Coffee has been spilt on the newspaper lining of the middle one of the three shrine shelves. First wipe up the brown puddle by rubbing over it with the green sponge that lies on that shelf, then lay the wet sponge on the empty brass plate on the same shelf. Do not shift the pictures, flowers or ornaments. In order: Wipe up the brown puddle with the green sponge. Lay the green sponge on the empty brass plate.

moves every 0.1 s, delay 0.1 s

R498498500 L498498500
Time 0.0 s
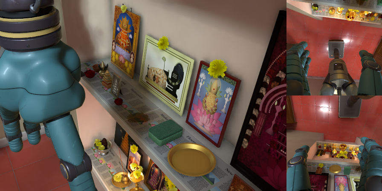C531 R463592343500600500438500578202t500381732i537616735m500616735r463616735e374482278 L415587451499600500562501421201t500620732i537383734m500383734r463383734e307486425

R499499503501500499500t500506500i500494500m500494500r500494500
R501500506503499497500t500511500i500489500m500489500r500489500
R505502513506499495500t500511500i500489500m500489500r500489500
R508504518509499493500t500509499i500489499m500489499r500489499
R512507525512499492500t500507499i500489499m500489499r500489499
R515509531514499490500t500506500i500489500m500489500r500489500
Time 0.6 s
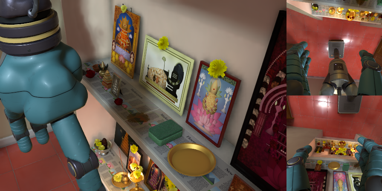C531 R466594348506600507437499578181t500393732i537602735m500602735r463602735e372481278 L415587451499600500562501421201t500620732i537383734m500383734r463383734e308487425

R518510535515499490500t500507500i500488500m500488500r500488500
R518510536516500489500t500508500i500487500m500487500r500487500
R519511536517501490500t500508500i500488500m500488500r500488500
R518511536516502491500t500509499i500488500m500488500r500488500
R518510536515503491500t500509499i500488500m500488500r500488500
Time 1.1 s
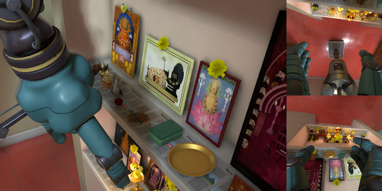C531 R476600366520593530436490576150t500404732i537583734m500583734r463583734e372481277 L415587451499600500562501421201t500620732i537383734m500383734r463383734e308487425

R518510537515504491500t500510500i500488500m500488500r500488500
R518511537514505492500t500511500i500488500m500488500r500488500
R519511536514505493500t500512500i500488500m500488500r500488500
R518511537513506493500t500512500i500488500m500488500r500488500
R519511537512507493500t500512500i500489500m500489500r500489500
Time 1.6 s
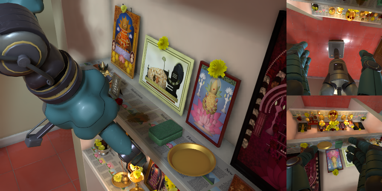C531 R487606385534581548439480577118t500419732i537565734m500565734r463565734e379483280 L415587451499600500562501421201t500620732i537383734m500383734r463383734e307486425

R516510535510508494500t500511500i500495500m500495500r500495500
R514508531508508495500t500512500i500496500m500496500r500496500
R511506528507507495500t500512500
R510506525506507496500t500512500
R509506522505507496500t500503500i500497500m500497500r500497500
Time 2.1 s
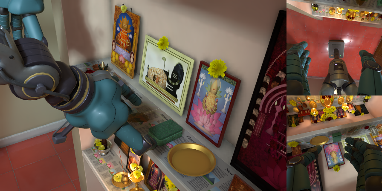C531 R497611401546570555447472580090t500436732i537555734m500555734r463555734e389486289 L416587451499600500562501421201t500620732i537383734m500383734r463383734e307486425

R508505521505506496500t500501500i500499500m500499500r500499500
R509505521504506496500t500501500
R512507524504508497500t500508499i500497500m500497500r500497500e510505540 L498499500
R513507530504510496500t500502500i500501500m500501500r500501500e509507550
R513508528504511496500t500502500i500501500m500501500r500501500
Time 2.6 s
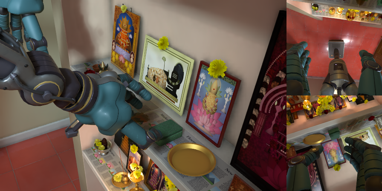C531 R503614413556563555455468583082t500442732i537553735m500553735r463553735e393487304 L415587451499600500562501421201t500620732i537383734m500383734r463383734e307486425

R510506525503510497500
R506503517502507498500
R503500511501505498500
R501499504
hold
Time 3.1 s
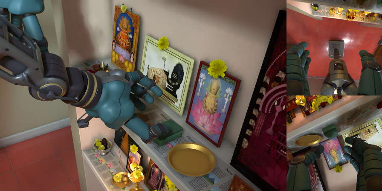C531 R509618423565558549466465587081t500444732i537553735m500553735r463553735e394490322 L415587452499600500562501421201t500620732i537383734m500383734r463383734e307486425

hold
hold
hold
R498498500
R497497500
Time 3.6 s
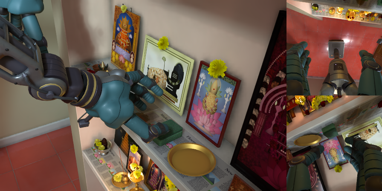C531 R509618424566557548466465587081t500444732i537553735m500553735r463553735e394490324 L415587452499600500562501421201t500620732i537383734m500383734r463383734e307486425

hold
R497497499
hold
hold
hold
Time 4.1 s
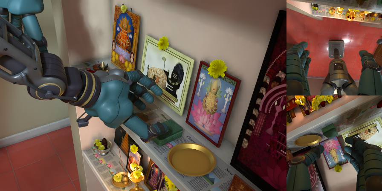C531 R508618424566557548466465587081t500444732i537553735m500553735r463553735e393490323 L415587452499600500562501421201t500620732i537383734m500383734r463383734e307486425

R503500503t500501500i500499500m500499500r500499500
R507503507t500504500i500498500m500498500r500498500
R512510511t500501500i500499500m500499500r500499500
R515516514t500505500i500497500m500497500r500497500
R516520513t500501500i500499500m500499500r500499500
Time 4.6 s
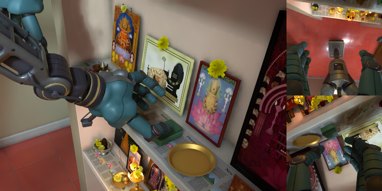C531 R511620426566558548466465588078t500446732i537552735m500552735r463552735e396492327 L415587451499600500562501421201t500620732i537383734m500383734r463383734e307486425

R514523510500501499500t500499500
R509522507t500499500
R506519505t500499500
R504513503
R501509502t500503500i500497500m500497500r500497500
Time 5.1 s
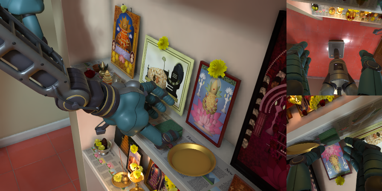C531 R518631431567558547467466588076t500447732i537551735m500551735r463551735e404500335 L415587452499600500562501421201t500620732i537383734m500383734r463383734e307486425

R500505500t500505500i500495500m500495500r500495500
R500504499t500507500i500493500m500493500r500493500
R500504498t500511500i500489500m500489500r500489500
R499503499t500502500i500499500m500499500r500499500
Rt500506499i500497500m500497500r500497500
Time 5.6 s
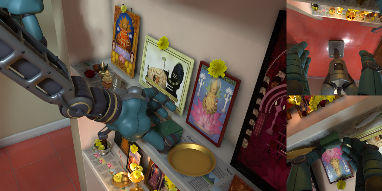C531 R520636432567557548467465588062t500453732i537544735m500544735r463544735e407502336 L415587452499600500562501421201t500620732i537383734m500383734r463383734e307486425

Rt500504500i500496500m500496500r500496500
Rt500503500i500498500m500498500r500498500
Rt500506499i500496499m500496499r500496499
Rt500501500i500499500m500499500r500499500
Rt500504499i500497499m500498499r500498499
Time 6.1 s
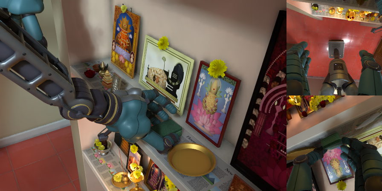C531 R519636432567557548467465588052t500459732i537540735m500539734r463539734e407503336 L415587452499600500562501421201t500620732i537383734m500383734r463383734e307486425

Rt500507498i500495499m500496499r500496499
R498496499500499500500t500509498i500494499m500495499r500495499
R497493499500497500500
R494490502500495500500t500505499
R491489507500492500500t500502500
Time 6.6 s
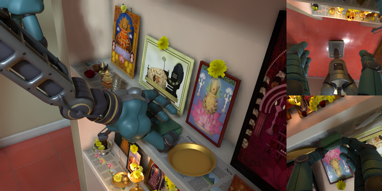C531 R519635432566557549466465587041t500465730i537537734m500534733r463534733e408502335 L415587452499600500562501421201t500620732i537383734m500383734r463383734e307486425

R488489513500490500500t500500501m500500501r500500501
R487490517500488500500t500499501i500497500
R486492521501487500500m500501501r500501501
R486495522501486500500
R486496523501486500500
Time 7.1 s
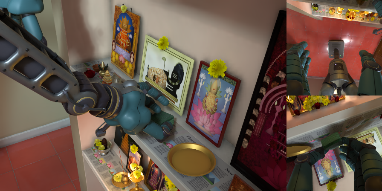C531 R514632439557558558452466581042t500464731i537537735m500534734r463534734e411503326 L415587452499600500562501421201t500620732i537383734m500383734r463383734e307486425

R486497523501486500500t500499500
R486499523501486500500
R487501520501487500500i500498500
R490502516501489500500
R493503510501492501500
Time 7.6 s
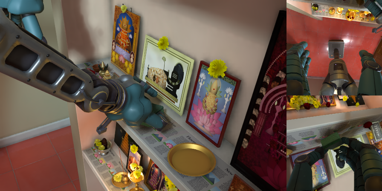C531 R507632450543558569435467568044t500462732i537537735m500534734r463534734e421510317 L415587451499600500562501421201t500620732i537383734m500383734r463383734e307486425

R496502506
R497500502502498500500
hold
R498499499501499500500
hold
